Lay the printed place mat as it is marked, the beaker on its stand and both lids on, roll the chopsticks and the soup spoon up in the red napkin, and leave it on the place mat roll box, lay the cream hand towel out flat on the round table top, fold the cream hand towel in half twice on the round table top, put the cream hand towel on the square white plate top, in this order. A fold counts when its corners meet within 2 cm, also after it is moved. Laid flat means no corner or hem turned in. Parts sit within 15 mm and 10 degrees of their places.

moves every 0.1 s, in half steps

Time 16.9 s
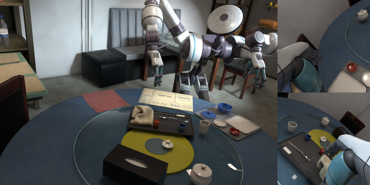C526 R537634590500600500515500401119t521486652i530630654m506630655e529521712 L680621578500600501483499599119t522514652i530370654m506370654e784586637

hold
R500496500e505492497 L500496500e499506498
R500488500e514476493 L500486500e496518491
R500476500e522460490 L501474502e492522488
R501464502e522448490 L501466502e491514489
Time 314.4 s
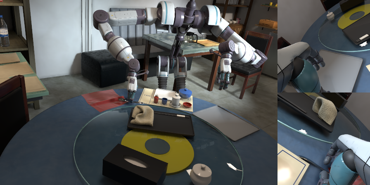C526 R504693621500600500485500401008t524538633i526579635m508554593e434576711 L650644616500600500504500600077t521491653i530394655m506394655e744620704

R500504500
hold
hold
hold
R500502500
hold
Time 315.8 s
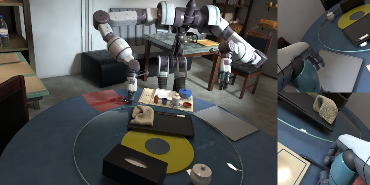C526 R504695621500600500485500401008t524538633i526579635m508554593e435577711 L650644616500600500504500600077t521491653i530394655m506394655e744620704

R500504500
hold
hold
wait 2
R500502500
hold
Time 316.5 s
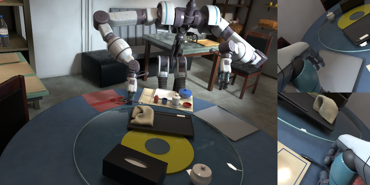C526 R504695621500600500485500401008t524538633i526579635m508554593e435577711 L650644616500600500504500600077t521491653i530394655m506394655e744620704

R500502500
hold
hold
R500502500
hold
R500504500
hold
Ri500500501
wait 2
Rt500504500i500498501
Rt500505500i500496501
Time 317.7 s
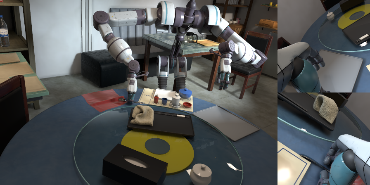C526 R504695621500600500485500401005t524540633i526577635m508554593e435577711 L650644616500600500504500600077t521491653i530394655m506394655e744620704

Ri500496501
Rt500503500i500496501
Rt500503500i501495501
Rt500503500
Rt500503500i501495501
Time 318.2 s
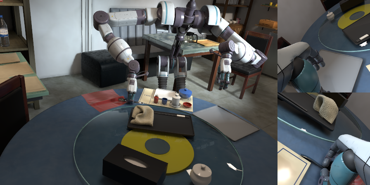C526 R504695621500600500485500401000t524545634i528570635m508554593e435577711 L650644616500600500504500600077t521491653i530394655m506394655e744620704

Rt500504500i500495501
Rt500504499i500496500
Rt500500499i500499499
Rt501502498i501498498m500500497
Rm500499496
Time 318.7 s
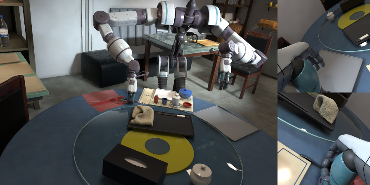C526 R504696621500600500485500401000t524546633i528568635m509555591e435577711 L650644616500600500504500600077t521491653i530394655m506394655e744620704

Rt500503499i500497499m500499496
Rm500500496
Rm500500496
R498504501m500500496
hold
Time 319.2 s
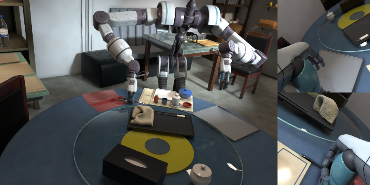C526 R504695621500600500485500401000t524546633i527568635m509554585e435577711 L650644616500600500504500600077t521491653i530394655m506394655e744620704

Rm500500496
hold
hold
R498502501m500501499
R498498501
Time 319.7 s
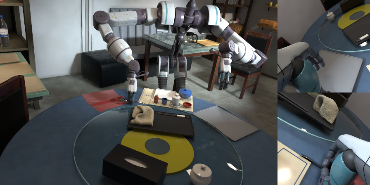C526 R504695621500600500485500401000t524546633i527568635m509555581e435577711 L650644616500600500504500600077t521491653i530394655m506394655e744620704

R498494501
R500490500
R500486500
R500486500i501496498
R500486500
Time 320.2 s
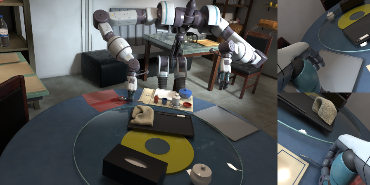C526 R504693621500600500485500401000t524548632i528567636m509555581e434576712 L650644616500600500504500600077t521491653i530394655m506394655e744620704

R502486499
R502488499
R500492500
hold
hold
hold
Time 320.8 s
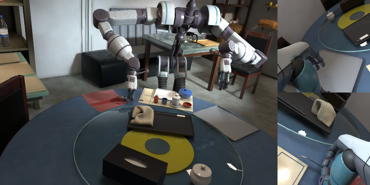C526 R504690621500600500485500401000t524548632i528567636m509555581e434574712 L650644616500600500504500600077t521491653i530394655m506394655e744620704

R500500500
R500498500
R501494502499500503500
R501492502501500504500
R500490500501500504500
R500488500501500504500i501496497
